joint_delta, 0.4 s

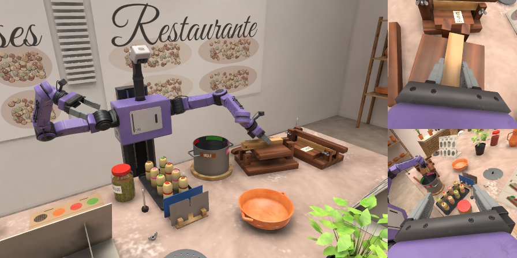R joints 147 95 81 108 107 91 -43, 418 -340 431, 56 72 -40, 75 -65 -11, 94. L joints 113 54 62 79 26 107 63, 619 513 155, 22 67 -71, 95 -30 0, 40. Torso joints 633. Base. Camera 1561 -490 752, -81 46 -37, 51 86 -3

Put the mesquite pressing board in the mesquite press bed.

R501503501501499502499500 L489502498509496494517461 B500500500
